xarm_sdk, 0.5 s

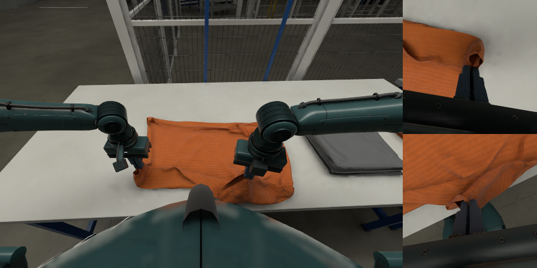R 321 -138 931, 1 0 -100, -23 -97 -1, 2. L 378 207 888, -1 1 -100, 1 100 1, 3. Base. Head 0 48. Camera 108 0 1341, 67 0 -74, 0 -100 0
right.set_servo_cartesian([321.0, -137.5, 931.1, -179.6, -0.5, -13.5])
right.set_gripper_position(18)
left.set_servo_cartesian([378.0, 207.3, 888.3, 179.7, -0.3, 179.5])
left.set_gripper_position(21)
base.move(0.0, 0.0, 0.0)
head.move(-0.1, 48.1)

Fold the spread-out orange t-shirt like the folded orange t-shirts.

right.set_servo_cartesian([325.5, -164.6, 967.3, -179.4, -0.2, -23.8])
right.set_gripper_position(0)
left.set_servo_cartesian([377.6, 227.9, 895.1, 179.7, -0.3, 179.6])
left.set_gripper_position(0)
